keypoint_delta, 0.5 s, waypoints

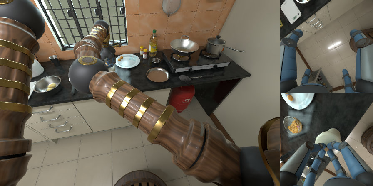R -242 504 734, -14 97 22, -20 19 -96, 14, tips 0 -16 178, 17 0 178, 0 18 179, -17 0 179. L -660 363 161, -8 96 27, 91 -5 42, 195, tips 0 110 179, 110 0 179, 0 -110 179, -110 0 179. Camera 721, 0 75 67, 100 0 0

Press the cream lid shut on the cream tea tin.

R488514495496503486501498513t500508495i486500492m500486493r514500492 L500500500500500500500500500
